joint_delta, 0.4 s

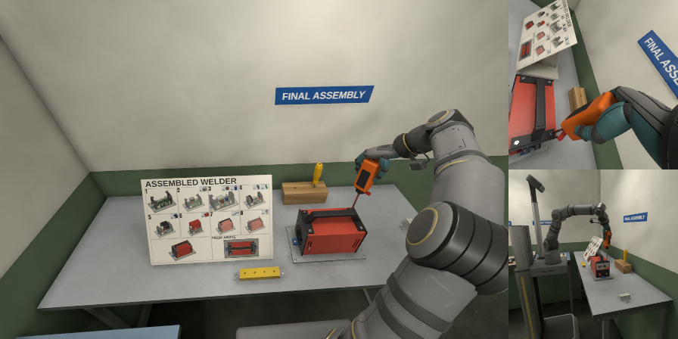R joints 57 26 24 68 25 78 -81, 475 -220 305, 1 -3 -100, 75 66 -1, 35, tips 20 17 104, 17 65 105, 3 64 106. Torso joints 583. Base. Camera 23 153 716, 77 -5 -64, -7 -100 0

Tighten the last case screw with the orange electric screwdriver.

R502498499515502486496485t499529490i500485497m501488497 B500500500
